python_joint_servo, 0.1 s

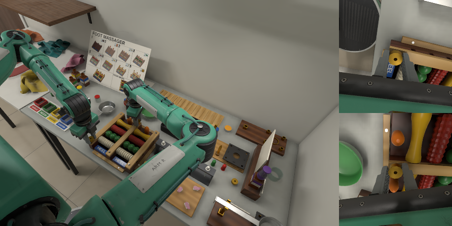R joints 86 12 -97 87 86 -81 147, 580 38 67, 0 0 -100, -95 -32 0, 26. L joints 93 39 -110 135 78 -75 -166, 375 132 68, 0 0 -100, 99 13 0, 24. Torso joints 607. Base. Camera 149 -403 780, 59 36 -73, 58 -81 6
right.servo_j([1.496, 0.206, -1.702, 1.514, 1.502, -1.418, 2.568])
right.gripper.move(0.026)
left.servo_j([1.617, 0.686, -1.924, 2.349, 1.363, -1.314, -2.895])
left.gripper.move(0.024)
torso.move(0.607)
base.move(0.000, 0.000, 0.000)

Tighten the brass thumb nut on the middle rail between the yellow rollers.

right.servo_j([1.500, 0.207, -1.698, 1.511, 1.516, -1.421, 2.893])
right.gripper.move(0.000)
left.servo_j([1.624, 0.691, -1.919, 2.352, 1.373, -1.317, -2.895])
left.gripper.move(0.000)
torso.move(0.603)
